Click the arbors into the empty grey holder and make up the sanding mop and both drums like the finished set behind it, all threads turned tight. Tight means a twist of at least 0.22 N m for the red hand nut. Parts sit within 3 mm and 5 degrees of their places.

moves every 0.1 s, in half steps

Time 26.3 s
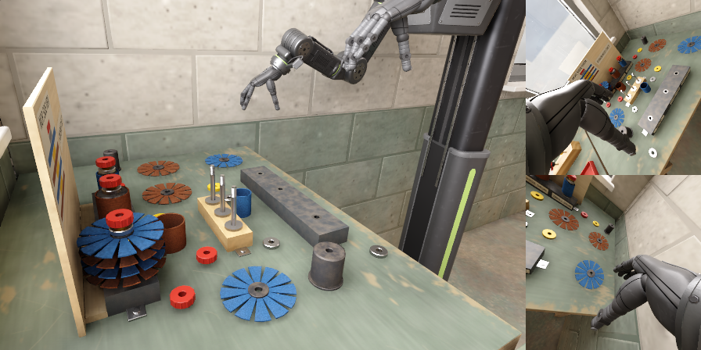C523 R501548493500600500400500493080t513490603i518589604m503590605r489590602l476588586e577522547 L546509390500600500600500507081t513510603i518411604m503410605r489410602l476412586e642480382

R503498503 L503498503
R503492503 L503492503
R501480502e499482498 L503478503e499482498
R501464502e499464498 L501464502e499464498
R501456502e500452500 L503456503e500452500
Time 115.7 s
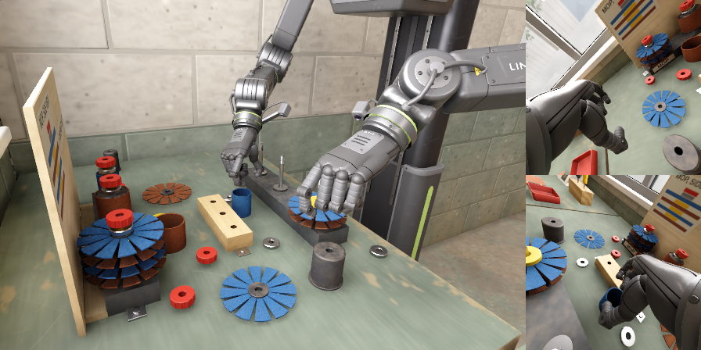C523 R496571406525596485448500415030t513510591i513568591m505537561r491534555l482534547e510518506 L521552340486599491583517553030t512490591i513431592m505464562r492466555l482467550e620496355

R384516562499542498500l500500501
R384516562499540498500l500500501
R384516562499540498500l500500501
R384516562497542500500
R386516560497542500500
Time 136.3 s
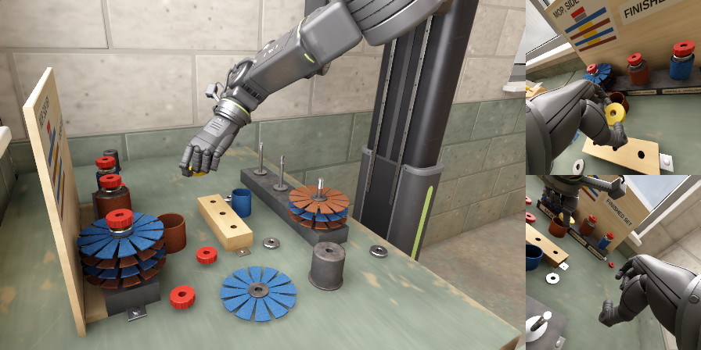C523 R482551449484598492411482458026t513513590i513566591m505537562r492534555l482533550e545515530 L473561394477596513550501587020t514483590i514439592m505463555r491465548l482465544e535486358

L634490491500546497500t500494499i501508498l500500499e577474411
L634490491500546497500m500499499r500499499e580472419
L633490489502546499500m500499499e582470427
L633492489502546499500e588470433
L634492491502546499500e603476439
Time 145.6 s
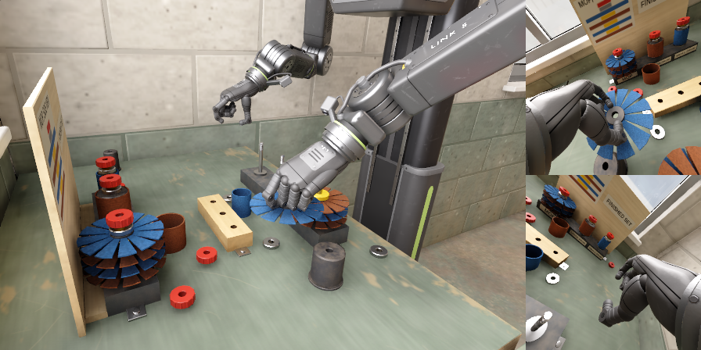C523 R482551449484598492411482458026t513513590i513566591m505537562r492534555l482533550e544515530 L510560362482595527583500555016t514481591i514443592m505463554r492466549l482467544e582469328

L563454599502522499500
L564470600502522499500
L566488602500520500500
L561504593501518502500t500493497r499499499l500499499e501528510
L550512578501516502500
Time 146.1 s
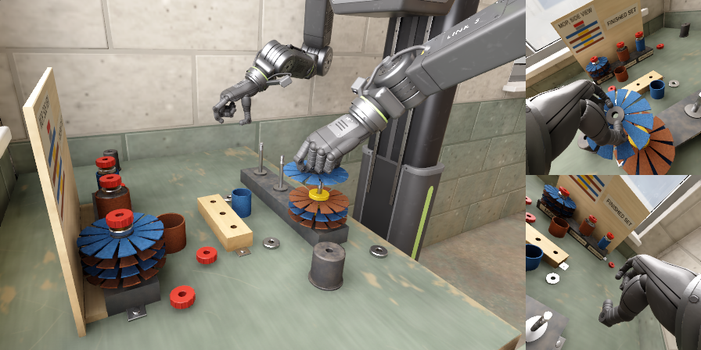C523 R482551449484598492411482458026t513513590i513566591m505537562r492534555l482533550e544515530 L525554385487595529591500541016t514481591i514443592m505462553r492465548l482465543e586471329

L535514554502512499500
hold
L506502510500502500500
L501500504
hold
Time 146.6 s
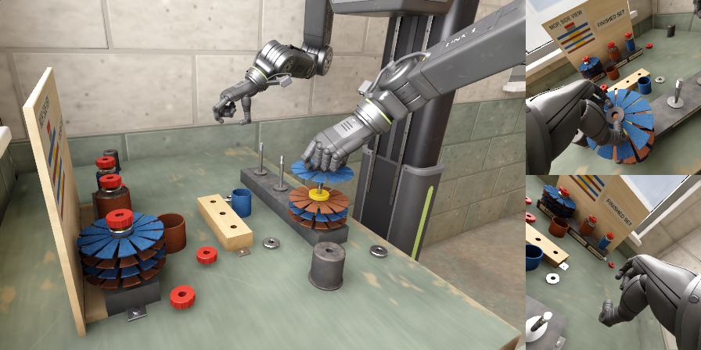C523 R482551449484598492411482458026t513513590i513566591m505537562r492534555l482533550e544515530 L528556390488595530593500537016t514481591i514443592m505462553r491465547l482465543e585474330

hold
L503504503502500499500
L504508505
L503512503
L501512502
L501514502
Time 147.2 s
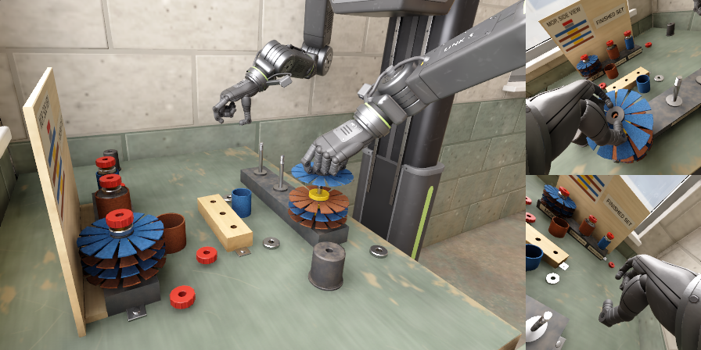C523 R482551449484598492411482458026t513513590i513566591m505537562r492534555l482533550e544515530 L529558391489594531593499537016t514481591i514443592m505462553r491465547l482465543e585475330

L501516502
L501518502
L501522502
L501526504
L501528504
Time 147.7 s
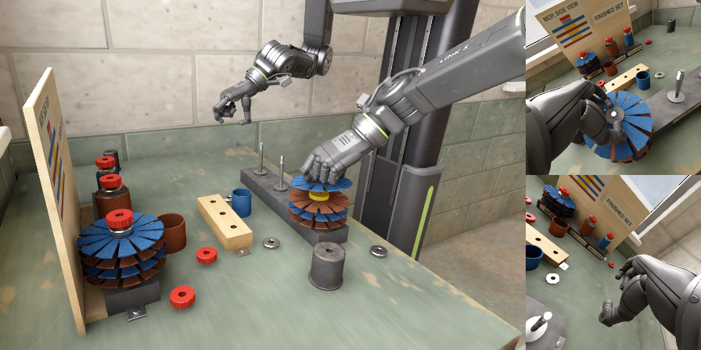C523 R482551449484598492411482458026t513513590i513566591m505537562r492534555l482533550e544515530 L529562391488594531593499537016t514481591i514442592m505462553r491465547l482465543e584478331

L503524503
L503518503e488508505
L501510504e488504502
hold
hold
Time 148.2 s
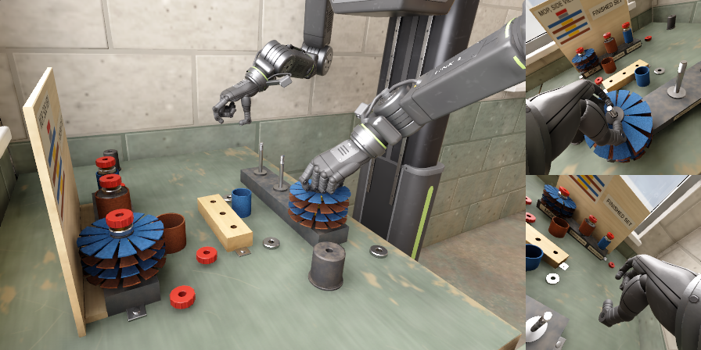C523 R482551449484598492411482458026t513513590i513566591m505537562r492534555l482533550e544515530 L529566391489594531593499537016t513481591i514442592m505462553r491465547l482465543e582480332

hold
L501488502t500495498i501507498r500499500
L504476502t500498499i500502499
L515466493499496498500t500501500i500499500r500501500
L530468483496492498500t500502500r500501500
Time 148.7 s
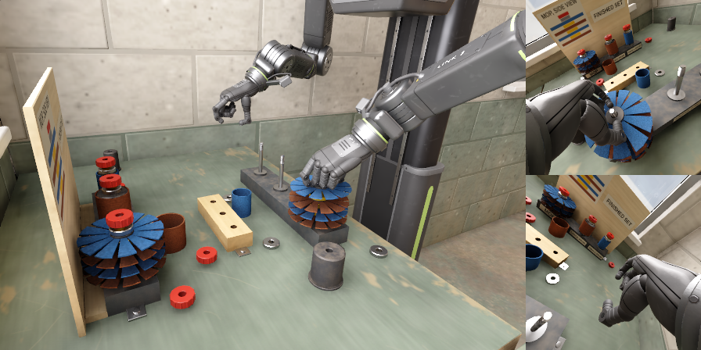C523 R482551449484598492411482458026t513513590i513566591m505537562r492534555l482533550e544515530 L529563390489594531593499537016t513480591i514441593m505462553r491464547l482465542e584478331

L555490466493484498500t500503500i500498499
L575514452492476499500t499506500i499494499m500501503r500500502l500501501
L590532445490472498500t500505500i499493500m500500505r500501505l500502504
L593540439490470498500i499495500m500500505r500501504l500501503
L588548443487470498500m500500505l500500504
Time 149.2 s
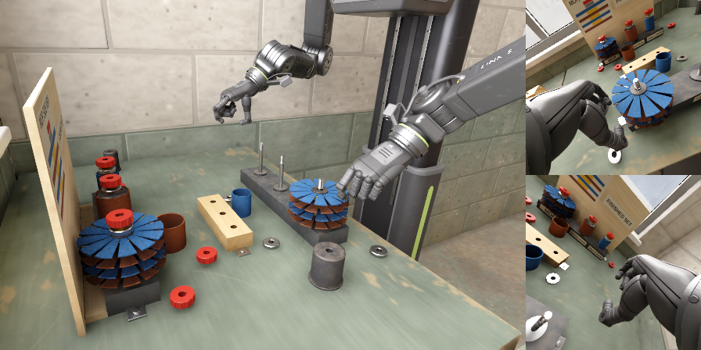C523 R482551449484598492411482458026t513513590i513566591m505537562r492534555l482533550e544515530 L543565381486596524586500551025t513487591i513435592m505463557r491466550l481466545e597475331

L581554450490470498500m500501504r500500502l501501503
L560556462490476498500m500501503l501501503
L540554476493480498500m500500502r500500502l501501502
L519536489494488500500r500500502
Ll500500501
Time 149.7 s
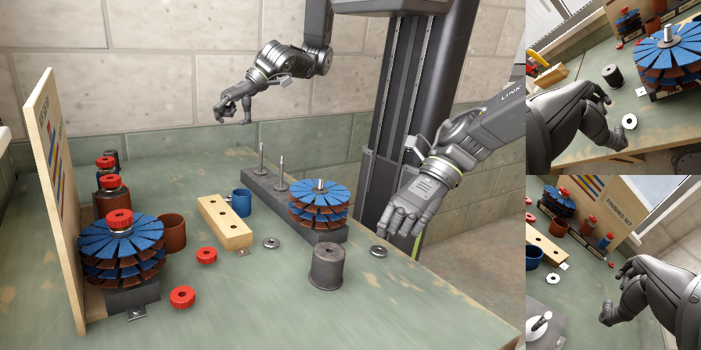C523 R482551449484598492411482458026t513513590i513566591m505537562r492534555l482533550e544515530 L557577371483598514574503567026t513487591i513434592m505463562r492466554l482467549e600480334

Lr500500502
L501500502499500498500r500500501
hold
hold
L495510504
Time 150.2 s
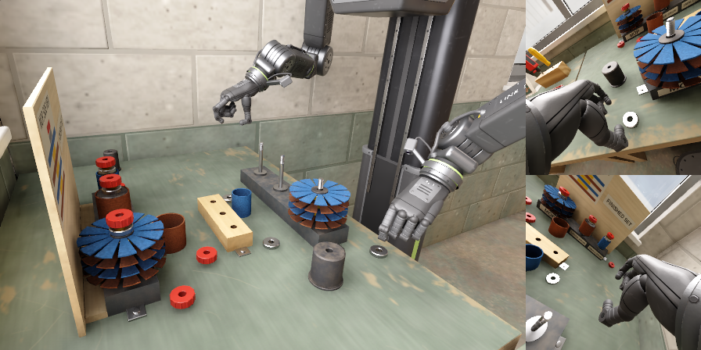C523 R482551449484598492411482458026t513513590i513566591m505537562r492534555l482533550e544515530 L557578371484598513574503567026t513487591i513434592m505463562r492466555l482467550e599481334

L492524506
L488538510
L488546513e490540522
L489544512
L492536509
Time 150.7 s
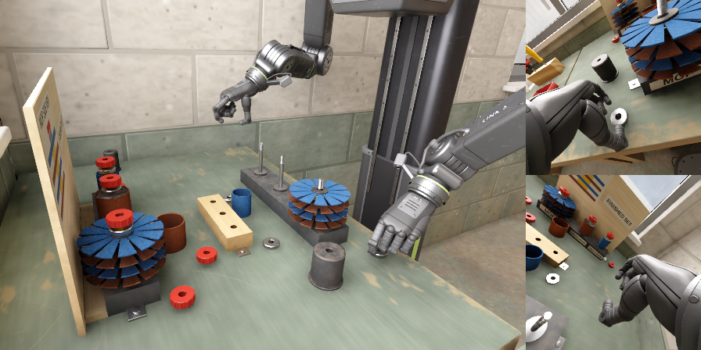C523 R482551449484598492411482458026t513513590i513566591m505537562r492534555l482533550e544515530 L555587373484598513574503567026t513487591i513434592m505463562r492466555l482467550e597487338

L495524507
L498516504
L500508503
L500504500
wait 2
Lt500498500i501503499
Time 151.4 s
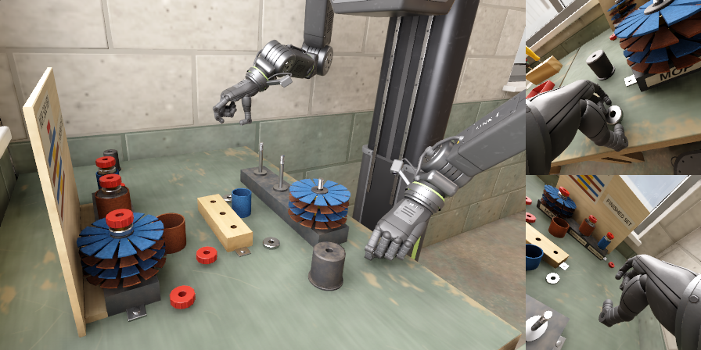C523 R482551449484598492411482458026t513513590i513566591m505537562r492534555l482533550e544515530 L555590374484598513574503567026t514487590i513434592m505463562r492466555l482467550e596490339

Lt500496500i501505500
L500502500
Lt500496500i500505500
Li500505500
Li500505500
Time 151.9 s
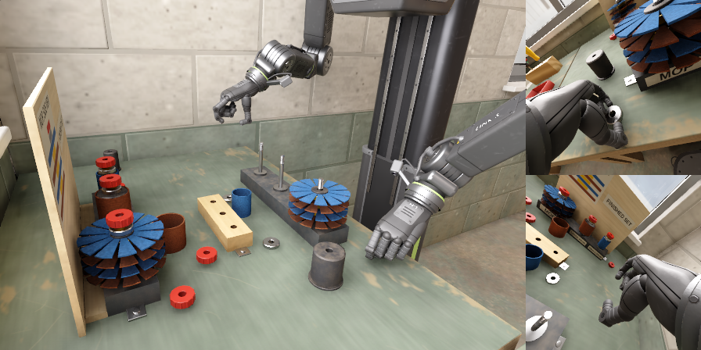C523 R482551449484598492411482458026t513513590i513566591m505537562r492534555l482533550e544515530 L555590374484598513574503567020t514484590i514440592m505463562r492466555l482467550e596490339

Lt500497501i501505500
Lt499500500i500501499
Lt500498500i501503498m500500499r500500499l500500499
Lt500495499i501506497m500500497r500500497l501500498
L500500500t500494499
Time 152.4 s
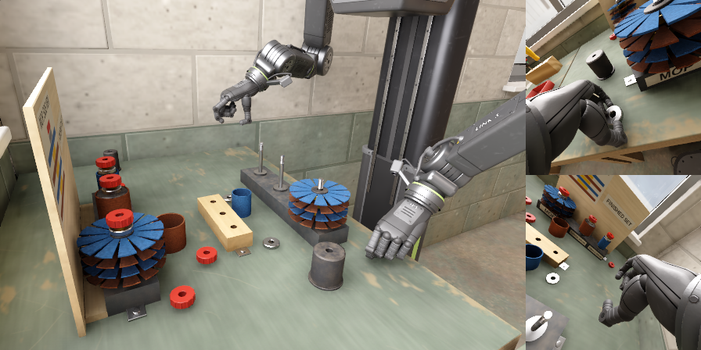C523 R482551449484598492411482458026t513513590i513566591m505537562r492534555l482533550e544515530 L555590374484598513574503567017t514482590i514443591m505463561r492466554l482467549e596490339

L500488500t500494499i501508498m500500497l501499498
L500474500m500500497r500500498l501500498
L498454501500504500500i501507498r500500498l500500498
L495436504500508500500t500498498i501505498m500500497r500500498l500500498
L489414509500514500500r500500498
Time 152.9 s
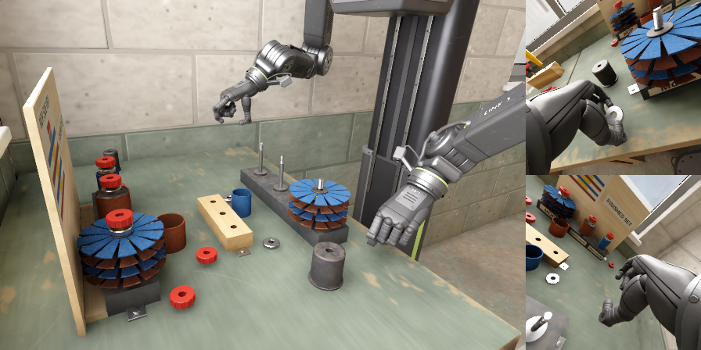C523 R482551449484598492411482458026t513513590i513566591m505537562r492534555l482533550e544515530 L554581374484598514576503565016t514482591i514443592m505463556r492466551l482467546e598486337

L482398516500520500500t500497498m500500498r500499498l500499499e522434471
L467392523501522502500i501506498l500499499e516436473
L453398532501524502500t500496498m500499498l500499499
L437412543500524500500t500495498i501507498r500499499l500499499
L423426552500524500500t500494497i501508497r500499498l500499499
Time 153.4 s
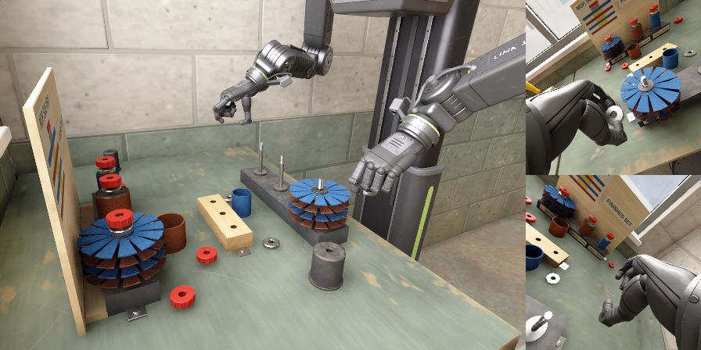C523 R482551449484598492411482458026t513513590i513566591m505537562r492534555l482533550e544515530 L545559380487598516586503551016t514481591i514443592m505462554r492465549l482465544e601474331

L413446558501524502500m500500499l500499499
L413464558501522502500e429524500
L428494548501518502500r500499499
L450516534500514500500
L476520518
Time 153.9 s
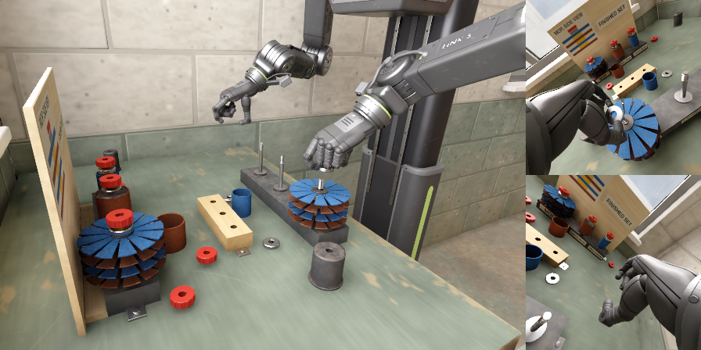C523 R482551449484598492411482458026t513513590i513566591m505537562r492534555l482533550e544515530 L529556390489598518592503539016t514481591i514443592m505462553r492464547l482465543e588479332

L491512508498504501500
L500502503t499496498i501507498
Lt499498498i501505498
Li500504499m500500501r500500501l500501501
L501500502502500499500t500499498m500500502r500501502
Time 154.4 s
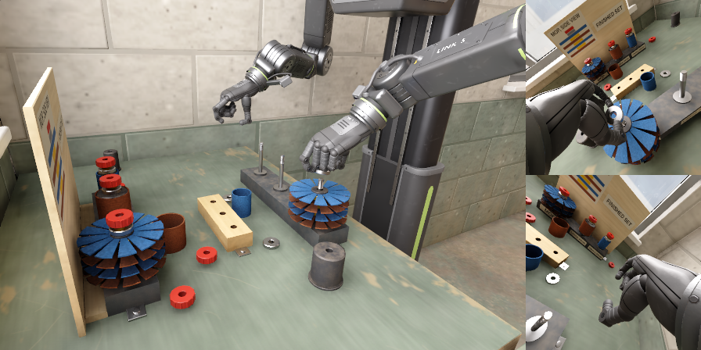C523 R482551449484598492411482458026t513513590i513566591m505537562r492534555l482533550e544515530 L528557391489598518593504538016t514481591i514443592m505462553r492464547l482465544e586480332

L501504502505500496500i501504499m500501503
L504508502508500494500l501501501
L504510502508500494500
L503512503
L501514502
